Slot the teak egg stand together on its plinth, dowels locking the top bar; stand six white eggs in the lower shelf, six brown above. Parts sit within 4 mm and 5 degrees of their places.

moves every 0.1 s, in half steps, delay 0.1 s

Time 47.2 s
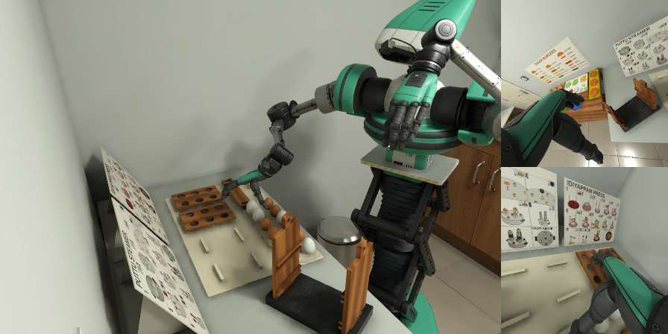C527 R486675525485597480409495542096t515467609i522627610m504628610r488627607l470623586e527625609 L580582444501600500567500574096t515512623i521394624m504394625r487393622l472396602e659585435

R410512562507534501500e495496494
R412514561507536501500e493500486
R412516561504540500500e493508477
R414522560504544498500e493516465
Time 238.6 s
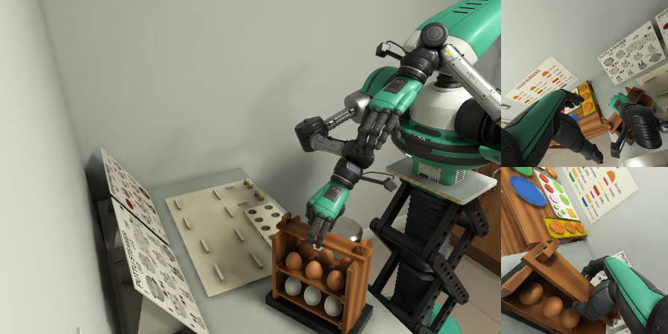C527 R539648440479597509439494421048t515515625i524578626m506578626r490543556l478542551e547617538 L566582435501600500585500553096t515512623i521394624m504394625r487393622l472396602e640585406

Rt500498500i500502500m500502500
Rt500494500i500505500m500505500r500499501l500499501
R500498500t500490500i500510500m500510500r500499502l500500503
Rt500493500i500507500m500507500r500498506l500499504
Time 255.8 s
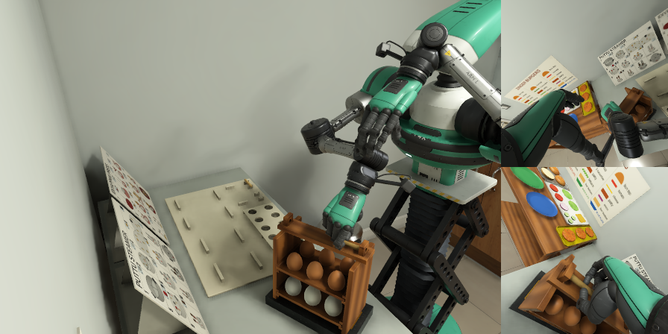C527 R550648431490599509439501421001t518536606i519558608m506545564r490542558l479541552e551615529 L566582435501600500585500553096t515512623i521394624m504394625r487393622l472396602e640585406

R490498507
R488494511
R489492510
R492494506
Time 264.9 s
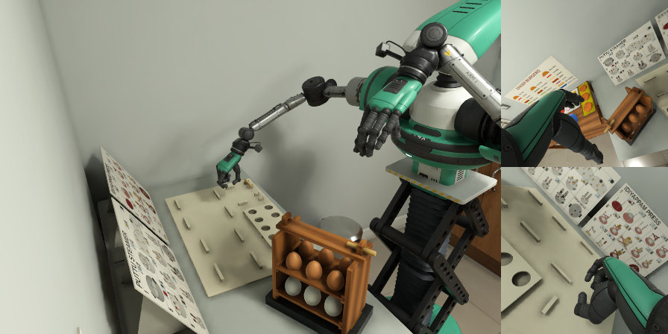C527 R472687580501600500420501440012t517528607i518566608m506543574r490540566l479539560e562604620 L566582435501600500585500553096t515512623i521394624m504394625r487393622l472396602e640585406

R500500500
hold
B500500499
B500500489
B500500472
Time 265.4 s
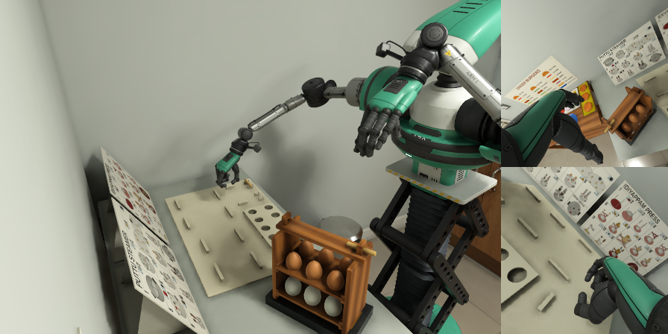C527 R472688581501600501420501440012t517528607i518566608m506543574r490540566l479539560e562605620 L566582435501600500585500553096t515512623i521394624m504394625r487393622l472396602e640585406

B500500455
B500500444
B500500442
B500500448
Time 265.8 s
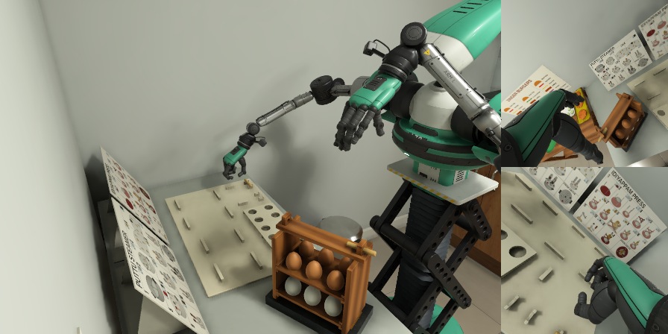C527 R480688601501600501413501450012t517528607i518566608m506543574r490540566l479539560e574605629 L556582445500600500590500543096t515512623i521394624m504394625r487393622l472396602e626585408

B500500462
B500500481
hold
hold
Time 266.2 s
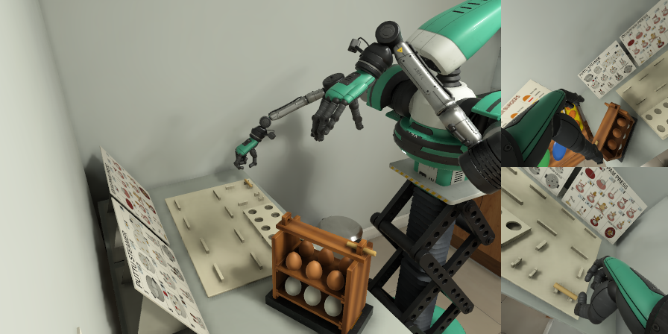C527 R489688619501600500408501460012t517528607i518566608m506543574r490540566l479539560e586605636 L548582456501600499594500533096t515512623i521394624m504394625r487393622l472396602e614585410

hold
hold
R501528502
R500554500
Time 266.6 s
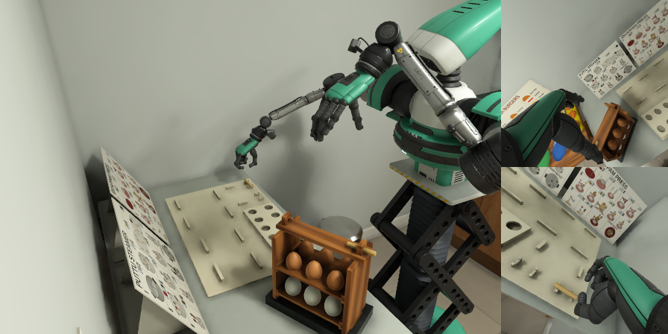C527 R489688619501600501408501460012t517528607i518566608m506543574r490540566l479539560e586606636 L548582455500600499594500533096t515512623i521394624m504394625r487393622l472396602e614585410

R500562500
R498548501
R500528500
hold
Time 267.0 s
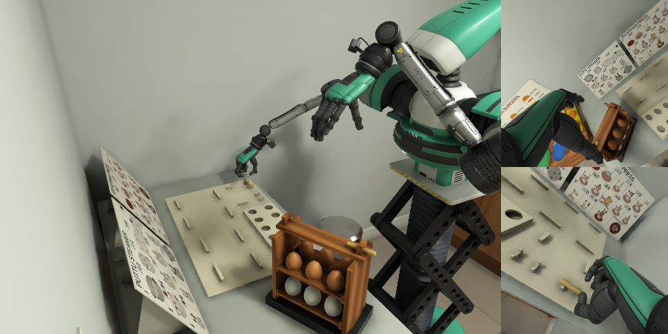C527 R489700619501600501409501460012t517528607i518566608m506543574r490540566l479539560e584612633 L548582455500600499594500533096t515512623i521394624m504394625r487393622l472396602e614585410

hold
hold
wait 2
R501500502
hold
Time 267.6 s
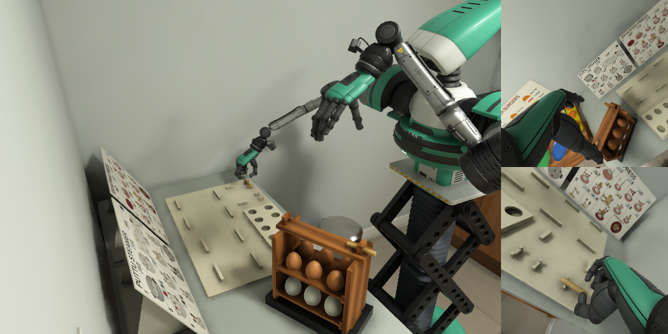C527 R489700619501600501408501460012t517528607i518566608m506543574r490540566l479539560e584612633 L548582455500600499594500533096t515512623i521394624m504394625r487393622l472396602e614585410

hold
hold
R501512502500502500500
R501528502
R503534501
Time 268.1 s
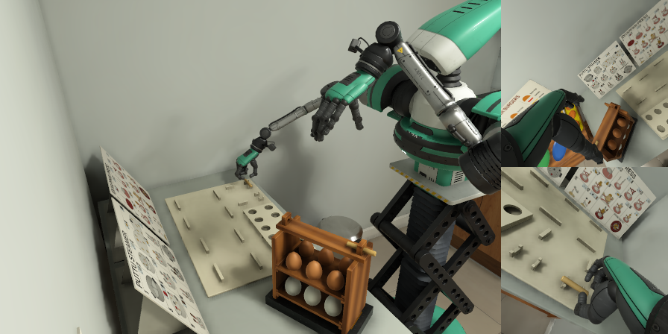C527 R490703619501600501408501461012t517528607i518566608m506543574r490540566l479539560e584613632 L548582455500600499594500533096t515512623i521394624m504394625r487393622l472396602e614585410

R500530500
R500516500
hold
hold
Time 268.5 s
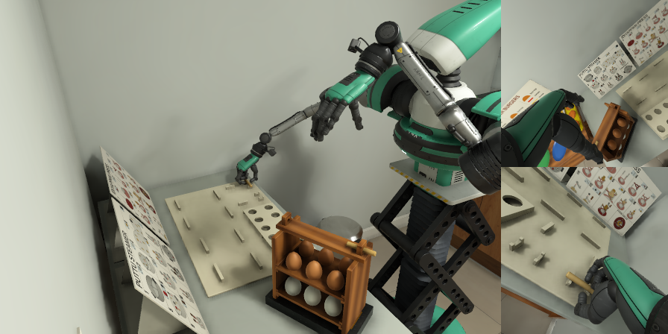C527 R490707619501600501408501461012t517528607i518566608m506543574r490540566l479539560e583616631 L548582455500600499594500533096t515512623i521394624m504394625r487393622l472396602e614585410

Rt500502500i500497500
Rt500504500i500495500
R500500500
Rt500503500i501495500
Ri501495500
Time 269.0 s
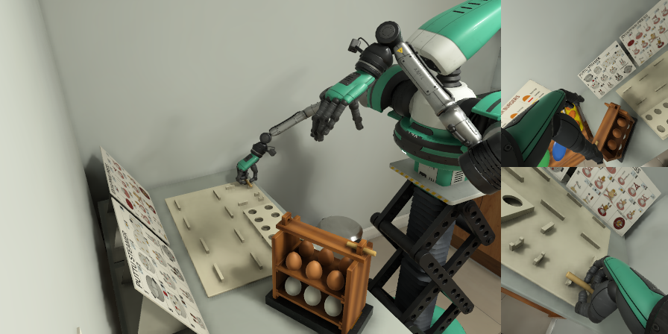C527 R490707619501600501408501461006t518532607i518562608m506543574r490540566l479539560e583616631 L548582455500600499594500533096t515512623i521394624m504394625r487393622l472396602e614585410

Rt500502500i501495500
Rt500503500i499500500
Rt500503500i500501500
Rt500499499i500499499
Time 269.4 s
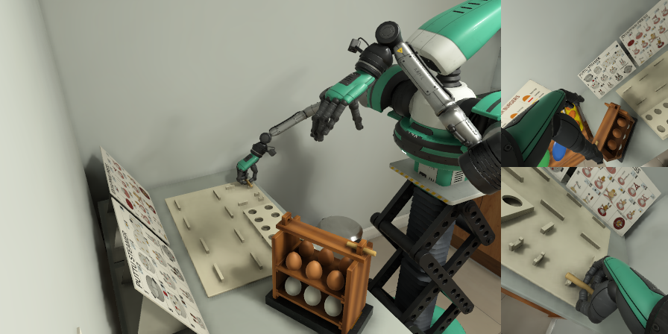C527 R490707619501600501408501461002t517534607i518559608m506543574r490540566l479539560e583616631 L548582455500600499594500533096t515512623i521394624m504394625r487393622l472396602e614585410

Rt500500498i501495498m500500499r500500499l500500499
Rt501502498i501494498m500500497r500500497l500500497
hold
Rm500500497r500500497l501500497
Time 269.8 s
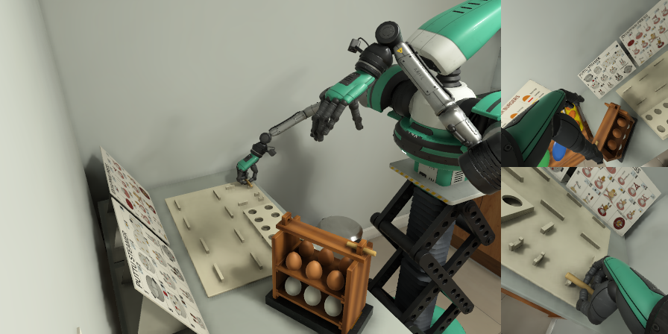C527 R490707619501600501408501461001t518534606i519558608m506544572r490540564l479539558e583616631 L548582455500600499594500533096t515512623i521394624m504394625r487393622l472396602e614585410

Rm500500497r500500497
Rm500500497l501501498
R503496501t500502499m500500497r500500497l500500498
R502484499m500500497l500500498
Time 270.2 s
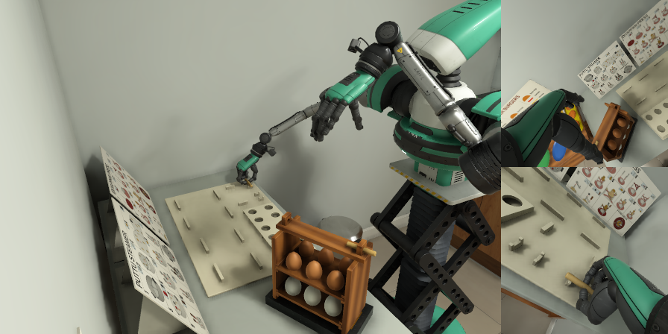C527 R490707619501600501408501461001t518535606i519558608m506544568r490540560l479540555e583616631 L548582455500600499594500533096t515512623i521394624m504394625r487393622l472396602e614585410

R502468499m500500497r500501498l500501498
R502450490501498502500t500503499i501495498m500501498
R503438476501496502500m500501498l500501499
R505434448501494502500r500501499
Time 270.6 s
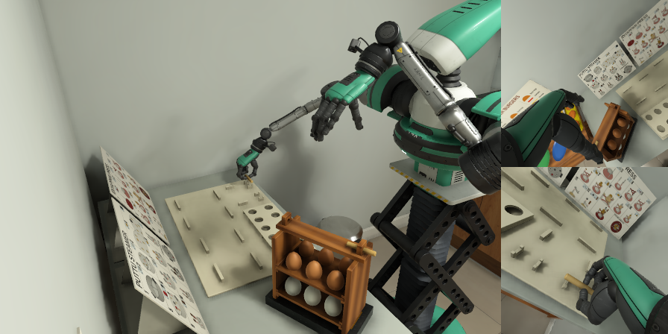C527 R490699618500600501408501460001t518534606i519557608m506544565r490541558l479541553e584612633 L548582455500600499594500533096t515512623i521394624m504394625r487393622l472396602e614585410

R504436424501492502500i500496498
R503442406501492502500
R505448401500492500500
R504452399502490499500
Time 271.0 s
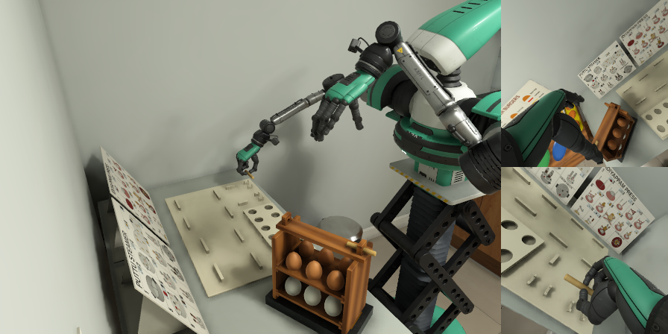C527 R491687601499600502411500455001t518534606i519556608m506545564r490542557l478541552e586605636 L548582455500600499594500533096t515512623i521394624m504394625r487393622l472396602e614585410

R506454398503490501500
R505456396501490502500
R505458396501490502500
R505458396501490502500
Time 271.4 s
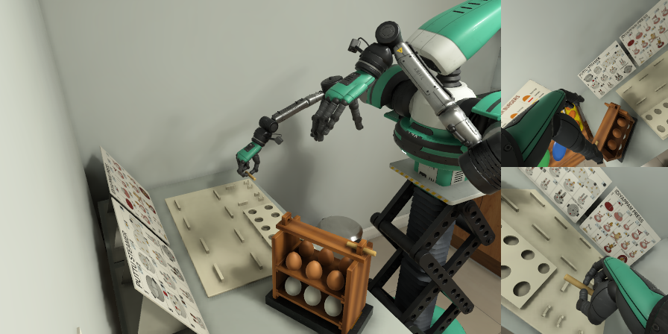C527 R492677580498600503414500449001t518534606i519556608m506545564r490542557l478541552e584606634 L548582455500600499594500533096t515512623i521394624m504394625r487393622l472396602e614585410

R505458396501490502500e468518474
R506460398503490501500e463520467
R506458398503488501500e460522462
R506460398501488502500e457524457
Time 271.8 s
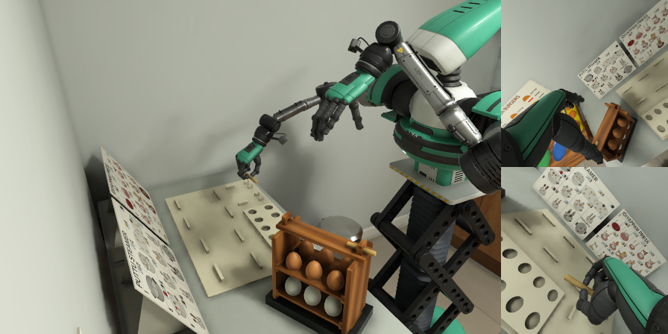C527 R493669558496600505418500443001t518534606i519556608m506545564r490542557l478541552e577610629 L548582455500600499594500533096t515512623i521394624m504394625r487393622l472396602e614585410

R505458396501490502500e457522450
R505460396503490501500e453520443
R505458396502490504500
R506460398501490502500
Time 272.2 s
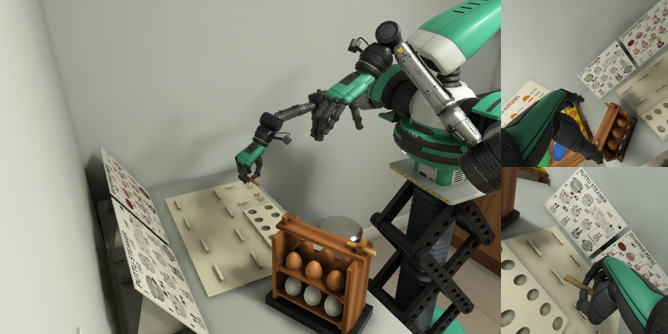C527 R494660536495600506423500436001t518534606i519556608m506545564r490542557l478541552e568615618 L548582455500600499594500533096t515512623i521394624m504394625r487393622l472396602e614585410

R505458396501490502500
R505458396501488502500
R505460396502488504500
R506460398502490504500
